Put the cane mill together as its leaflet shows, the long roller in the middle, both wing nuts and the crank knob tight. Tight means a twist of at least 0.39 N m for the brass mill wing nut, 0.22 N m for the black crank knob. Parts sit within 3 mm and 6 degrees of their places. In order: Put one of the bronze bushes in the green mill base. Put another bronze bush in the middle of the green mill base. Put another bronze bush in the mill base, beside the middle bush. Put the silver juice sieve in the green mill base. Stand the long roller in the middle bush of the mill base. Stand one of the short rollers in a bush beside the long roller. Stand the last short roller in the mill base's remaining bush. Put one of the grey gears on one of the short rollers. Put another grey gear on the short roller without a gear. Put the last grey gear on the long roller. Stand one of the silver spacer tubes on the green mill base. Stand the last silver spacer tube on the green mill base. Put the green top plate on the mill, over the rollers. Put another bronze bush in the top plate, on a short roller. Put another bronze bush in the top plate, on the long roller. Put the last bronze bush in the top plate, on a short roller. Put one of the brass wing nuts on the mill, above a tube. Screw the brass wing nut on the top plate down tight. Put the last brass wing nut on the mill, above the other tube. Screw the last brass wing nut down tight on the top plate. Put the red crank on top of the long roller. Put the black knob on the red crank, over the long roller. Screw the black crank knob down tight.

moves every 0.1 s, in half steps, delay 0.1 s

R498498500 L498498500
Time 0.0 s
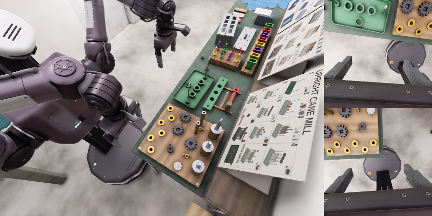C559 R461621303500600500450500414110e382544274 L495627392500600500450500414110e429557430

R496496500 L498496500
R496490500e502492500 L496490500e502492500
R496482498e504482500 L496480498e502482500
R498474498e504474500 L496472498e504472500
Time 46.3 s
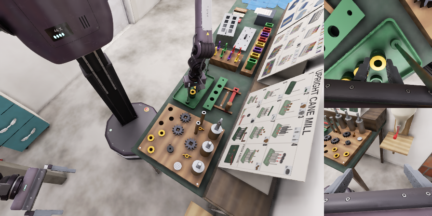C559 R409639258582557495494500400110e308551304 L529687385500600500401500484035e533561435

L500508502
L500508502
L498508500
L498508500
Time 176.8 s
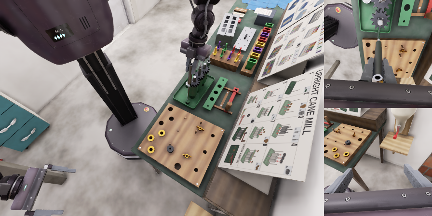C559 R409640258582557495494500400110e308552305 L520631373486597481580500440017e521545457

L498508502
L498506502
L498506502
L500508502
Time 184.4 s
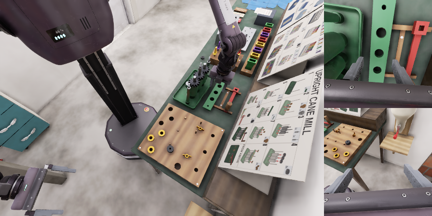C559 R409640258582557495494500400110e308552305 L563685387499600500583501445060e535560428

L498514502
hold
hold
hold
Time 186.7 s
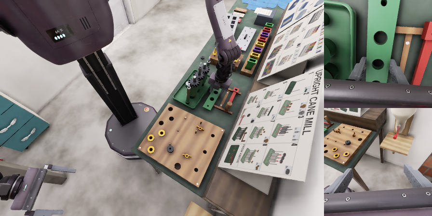C559 R409640258582557495494500400110e308552305 L563695387500600500583500444048e535565423

L498472502
L500452500
L498436498
L496412500
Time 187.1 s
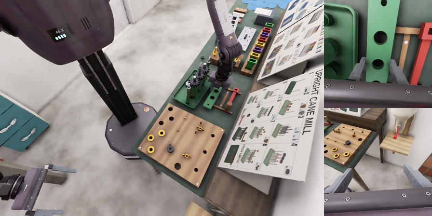C559 R410640258582557495494500400110e308552305 L564689387500600500583500444048e535560428

L494396500
L494392500
L490394500
L482396500
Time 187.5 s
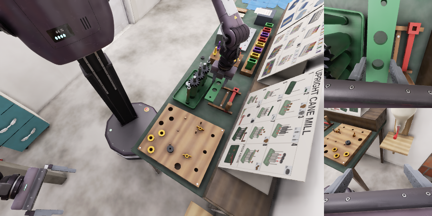C559 R409640258582557495494500400110e308552305 L563668387500600500583500444048e532551439

L470398500500502500500
L456404502
L444410504500504500500
L436416510
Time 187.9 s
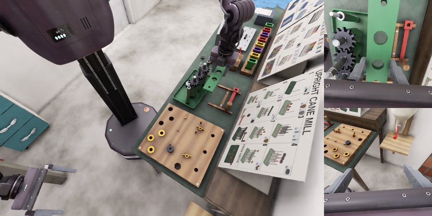C559 R410640258582557495494500400110e308552305 L555647388500600501582500443048e527546450

L430424518500504500500
L428452530
L430482540e462492544
L452506532
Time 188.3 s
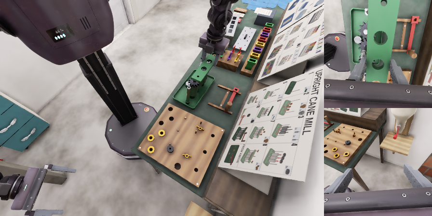C559 R409640258582557495494500400110e308552305 L541635393500600501581500441048e518543460

L480516514
L494512504
hold
hold
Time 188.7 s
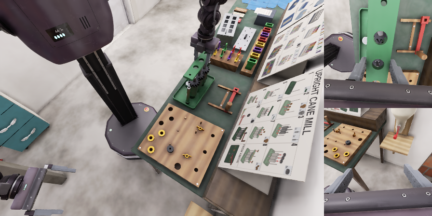C559 R410640258582557495494500400110e308552305 L537639396500600501581500441048e517543461

hold
hold
hold
hold
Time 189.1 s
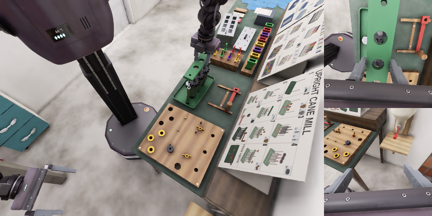C559 R409640258582557495494500400110e308552305 L536639396500600501581500441048e517543461

hold
hold
L496492502
hold
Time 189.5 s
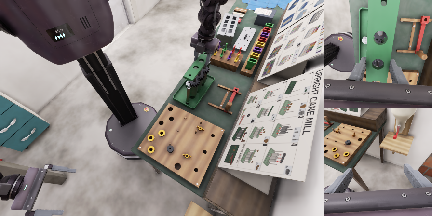C559 R409640258582557495494500400110e308552305 L537639396500600501581500441048e517543461

hold
L498504502498500500500
L498516502
L498530502
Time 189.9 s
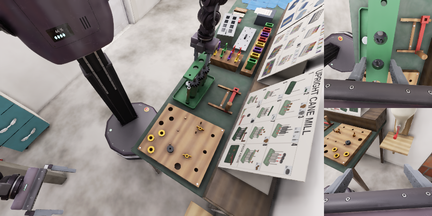C559 R409640258582557495494500400110e308552305 L536640396500600500581500441048e517543461

L500536500
L498532500
L498520502
L496506500
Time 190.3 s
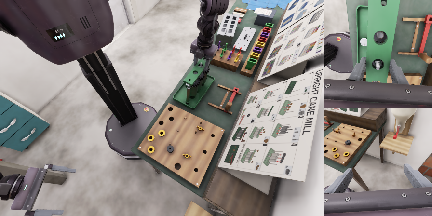C559 R410640258582557495494500400110e308552305 L537649396500600500581500441048e520543458

L496496502
hold
hold
hold
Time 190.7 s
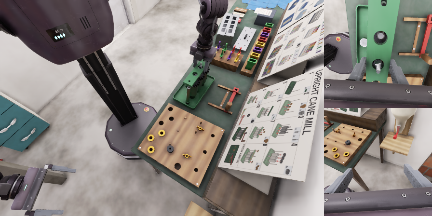C559 R409640258582557495494500400110e308552305 L536650396500600500581500441048e520543458

hold
hold
L498492498
hold
hold
L498494502
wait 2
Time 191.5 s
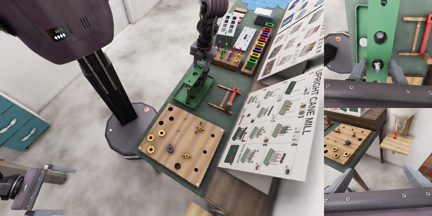C559 R409640258582557495494500400110e308552305 L537650396500600500581500441048e520543458

L498496504
L498500504
L498502502
L496502500
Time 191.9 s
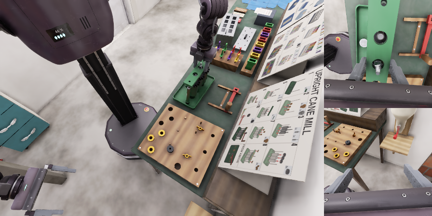C559 R409640258582557495494500400110e308552305 L537651396500600500581500441048e521543458

L496504500
L498504500
L498504502
L496504502
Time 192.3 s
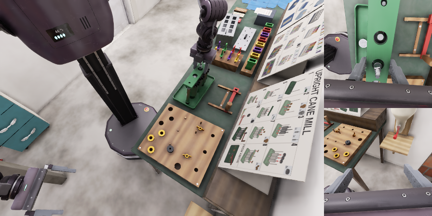C559 R409640258582557495494500400110e308552305 L537654396500600500581500441048e521544457

L496504502
L498502500
L502502500
L502500498
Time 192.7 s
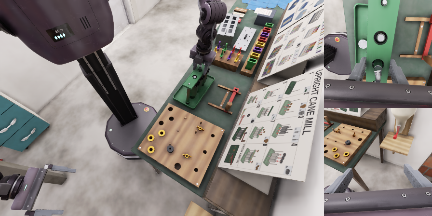C559 R409640258582557495494500400110e308552305 L537656396500600500581500441048e522544456

L498500500
L496498502500500500500
L492496504
L490494506
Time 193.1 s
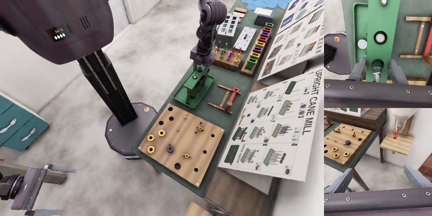C559 R409640258582557495494500400110e308552305 L537657396500600500581500441048e523544455

L492494504
L494494504
L498494500
L502494498
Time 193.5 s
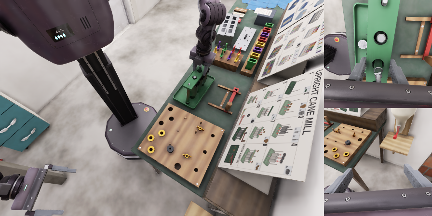C559 R409640258582557495494500400110e308552305 L537657396500600500581500441048e523544455

L500496500
L498498502
L496500502
L496502502
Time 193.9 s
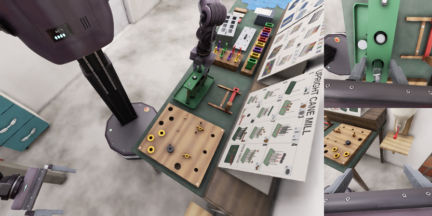C559 R409640258582557495494500400110e308552305 L537658396499600500581500441048e523544455

L496504502
L498502502
L498498500
hold
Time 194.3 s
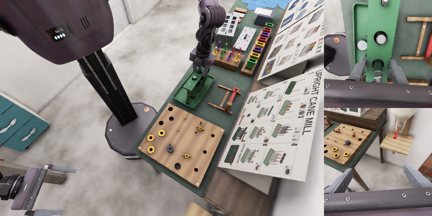C559 R409640258582557495494500400110e308552305 L537659396500600500581500441048e524545454

hold
L498494502
hold
hold
L498494500
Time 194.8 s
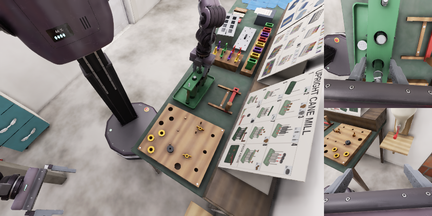C559 R409640258582557495494500400110e308552305 L537659396500600500581500441048e524545454

L498498500500500500513
hold
hold
hold
hold
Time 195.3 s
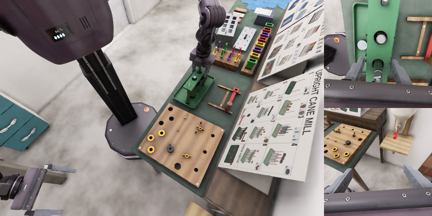C559 R409640258582557495494500400110e308552305 L537659396500600500581500441061e524545454

L498488502
L498474502
L488466488
L474466468
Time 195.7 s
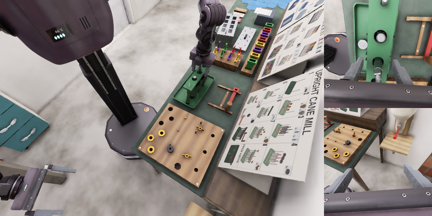C559 R409640258582557495494500400110e308552305 L536656396500600500581500441061e523544455

L458478446
L444490426
L438498416
L436500416
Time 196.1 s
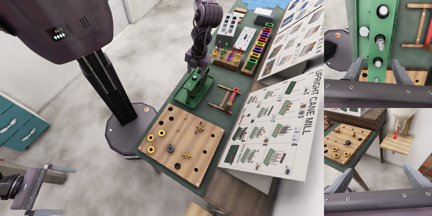C559 R409640258582557495494500400110e308552305 L526652382500600500581500441061e530548445

L436500418
L436502420
L438516422e526532392
L438530424
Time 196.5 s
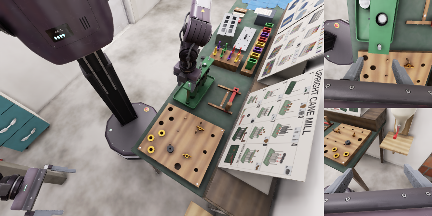C559 R409640258582557495494500400110e308552305 L512653364500600500581501441061e537556424

L440538424
L440544428
L440548430
L442548432
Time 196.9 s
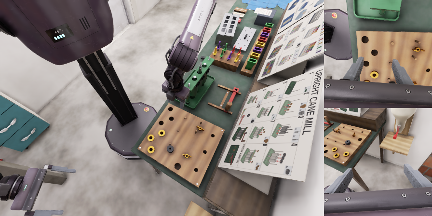C559 R409640258582557495494500400110e308552305 L499662347500600501581501441061e536565400

L442548432
L442548432
L448552438
L458558450
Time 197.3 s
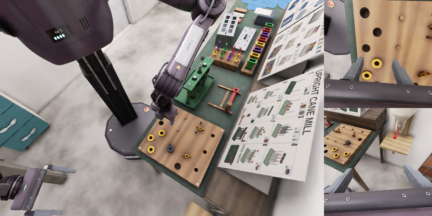C559 R409640258582557495494500400110e308552305 L486673331500600501581501441061e528575381

L476552472
L492540492
L502520502
L502506504
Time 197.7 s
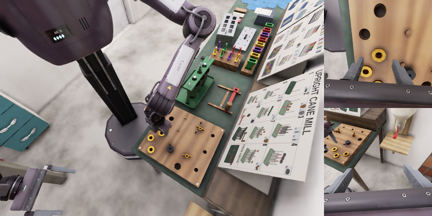C559 R409640258582557495494500400110e308552305 L482684325500600501581501441061e523580377

hold
hold
hold
hold
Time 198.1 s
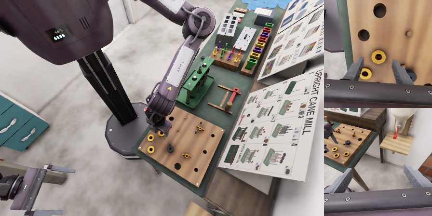C559 R409640258582557495494500400110e308552305 L482684325500600501581501441061e523580377

hold
L502498504
hold
hold
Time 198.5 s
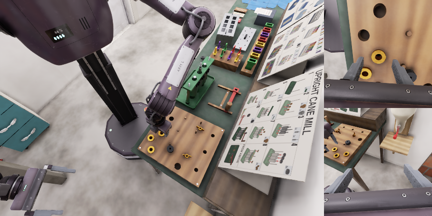C559 R409640258582557495494500400110e308552305 L482684325500600500581501441061e524580377

L502506504498500498488
L502514504
L504522506
L504526504
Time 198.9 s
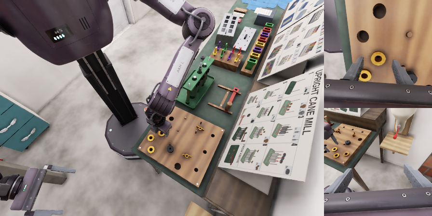C559 R409640258582557495494500400110e308552305 L483687326501600500581499441061e523581377

L500524502
L500518502
hold
hold
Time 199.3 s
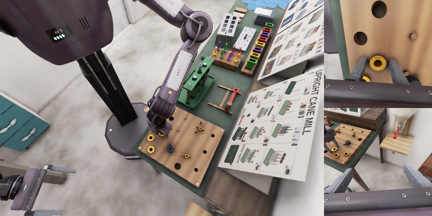C559 R409640258582557495494500400110e308552305 L483691326501600500581499441049e522583377

hold
L500500502500500500475
hold
hold
hold
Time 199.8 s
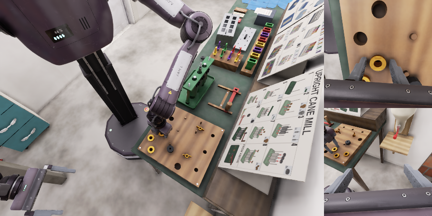C559 R409640258582557495494500400110e308552305 L483691326501600500581499441038e522583377

hold
hold
L502492504
L502482504
L502472502
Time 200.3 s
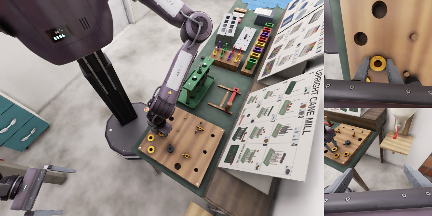C559 R409640258582557495494500400110e308552305 L483690326501600500581500441035e522582377

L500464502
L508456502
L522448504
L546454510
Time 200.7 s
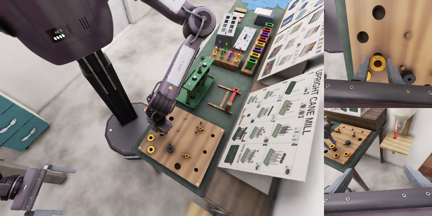C559 R409640258582557495494500400110e308552305 L484682326501600500581499441035e526577379

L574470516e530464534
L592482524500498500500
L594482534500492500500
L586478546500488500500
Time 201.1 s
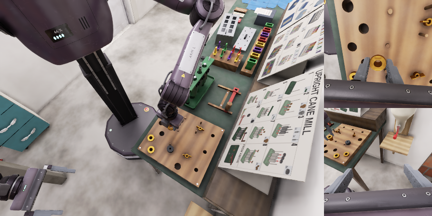C559 R409640258582557495494500400110e308552305 L501676330501600500581499442035e533570390

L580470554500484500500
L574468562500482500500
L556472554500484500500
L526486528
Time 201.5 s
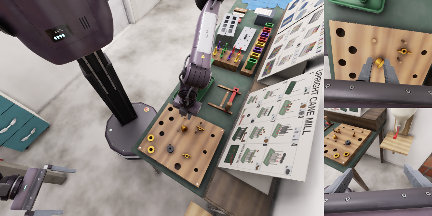C559 R409640258582557495494500400110e308552305 L518669342500600500588499452024e537564406

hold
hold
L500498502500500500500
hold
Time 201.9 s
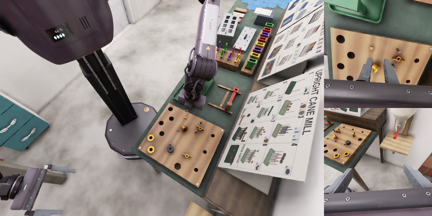C559 R409640258582557495494500400110e308552305 L519668343500600500589500454024e537563406

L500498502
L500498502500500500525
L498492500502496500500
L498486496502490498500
